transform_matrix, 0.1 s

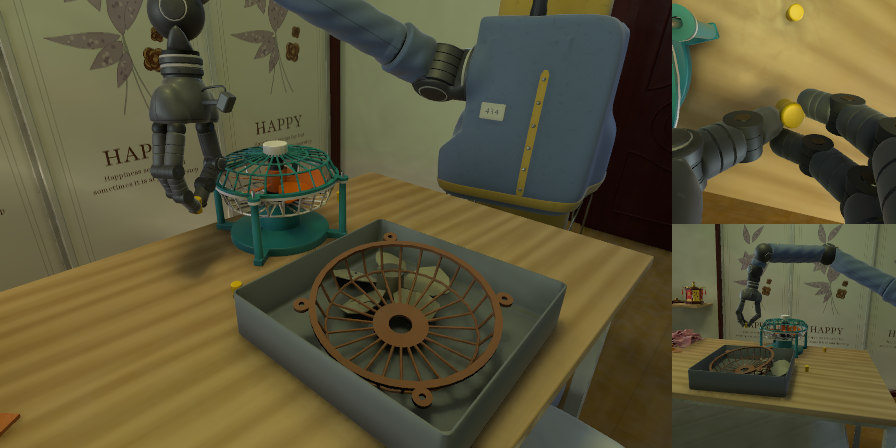R 913 -297 145, 15 10 -98, 98 14 16, 0, tips 0 -12 175, 15 18 179, -15 1 174. Base. Camera 1295 235 384, -75 -51 -43, -56 83 -1
matrix: -0.153 0.977 0.145 0.913 0.985 0.139 0.103 -0.297 0.081 0.159 -0.984 0.145; gripper: 0.000; thumb: 0.000 -0.012 0.175; index: 0.015 0.018 0.179; middle: -0.015 0.001 0.174
base: 0.000 0.000 0.000

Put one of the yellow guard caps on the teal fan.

matrix: -0.138 0.977 0.160 0.873 0.985 0.118 0.128 -0.330 0.106 0.176 -0.979 0.174; thumb: 0.000 0.001 0.169; index: 0.015 -0.003 0.170; middle: -0.015 -0.004 0.171
